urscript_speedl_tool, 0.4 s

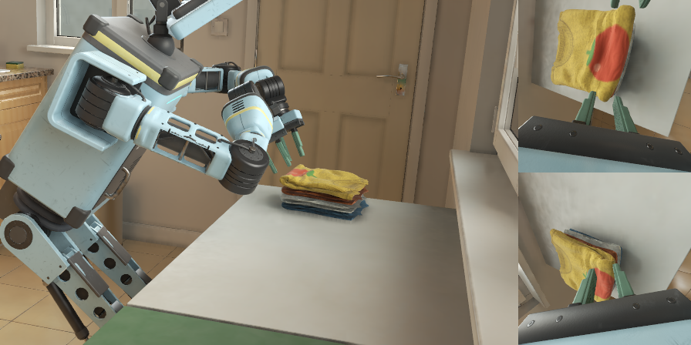R 82 401 1729, 51 86 6, -86 51 -3, 31. L 128 402 1876, 40 86 -31, -84 48 26, 32. Base. Camera 524, 1 24 97, 100 -6 0

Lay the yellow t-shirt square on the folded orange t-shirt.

speedl(in_tool([0.029, 0.010, -0.044, -0.13, -0.06, -0.13]), a=5) # right
rq_move(161) # right
speedl(in_tool([-0.011, 0.006, -0.045, -0.14, -0.01, -0.05]), a=5) # left
rq_move(161) # left
set_base([0.000, 0.000, 0.000])
